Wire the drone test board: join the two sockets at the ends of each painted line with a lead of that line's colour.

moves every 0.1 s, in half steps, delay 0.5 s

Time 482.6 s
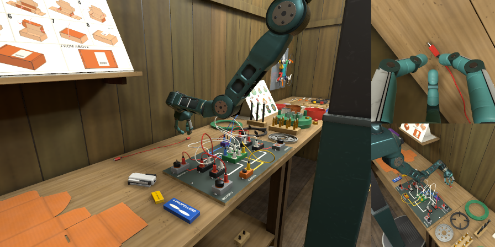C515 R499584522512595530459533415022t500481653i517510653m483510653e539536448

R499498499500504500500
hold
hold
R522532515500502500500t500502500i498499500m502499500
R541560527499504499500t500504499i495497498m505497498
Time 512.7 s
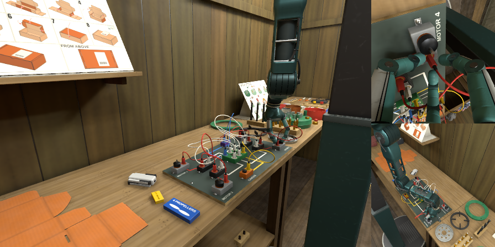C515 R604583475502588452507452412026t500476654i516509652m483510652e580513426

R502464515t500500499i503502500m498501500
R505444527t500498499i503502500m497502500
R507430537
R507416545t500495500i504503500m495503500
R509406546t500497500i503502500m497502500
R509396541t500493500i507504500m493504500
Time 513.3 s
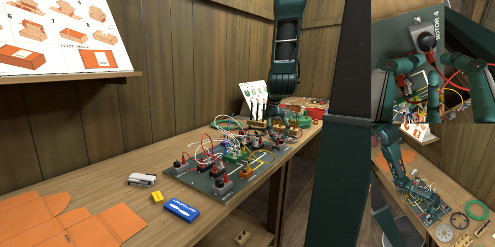C515 R604580476502588452507452412028t500477653i519511652m481511652e580513427

R507396531500500500500t500497500i503502500m497502500
R505412515507500498500t500493500i506504500m494504500
R500428506515500495500t500490500i509505500m491505500
R490420507529496492500t500488500i510506500m490506500
R477406519537490493500
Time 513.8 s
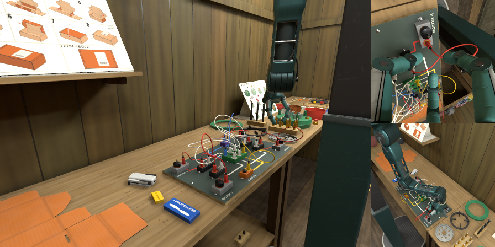C515 R606560486503588453507453412039t500472652i524514652m476514652e583512435

R452426549527480503500
R430460579506468514500t500499500
R419488597487464518500
R418500598474466519500
R428506586468472520500
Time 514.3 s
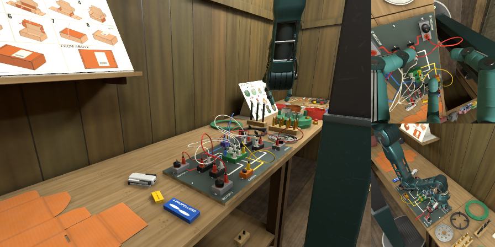C515 R606537490507594467507467406066t500458652i535520652m465520652e585511440

R441510570467478518500
R448518556469484515500
R455528548475490515500
R466538537485494513500
R477544525493498510500
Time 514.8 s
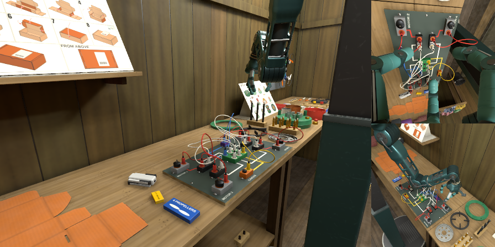C515 R588529511504593465536466413070t500456652i537522652m463522652e584505457

R486532512
hold
hold
hold
hold
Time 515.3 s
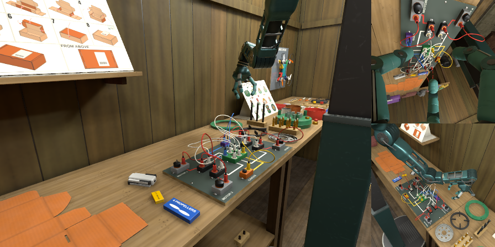C515 R576536523498583444550453427070t500456652i537522652m463522652e582491477

hold
hold
hold
hold
hold
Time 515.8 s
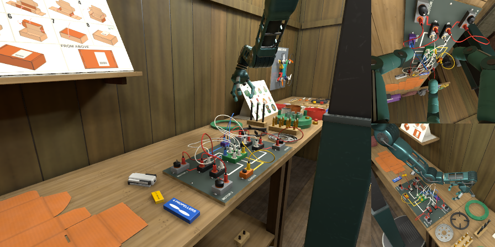C515 R575538524497583445551454427070t500456652i537522652m462522652e581490477

hold
hold
hold
hold
hold
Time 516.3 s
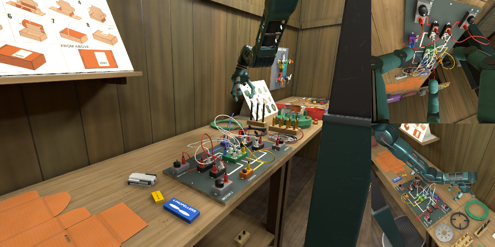C515 R575538524497583445550454427070t500456652i537522652m462522652e581490477

hold
hold
hold
hold
hold
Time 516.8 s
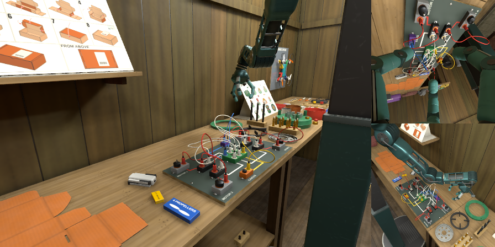C515 R575538524497583445550454427070t500456652i537522652m462522652e581490477

done
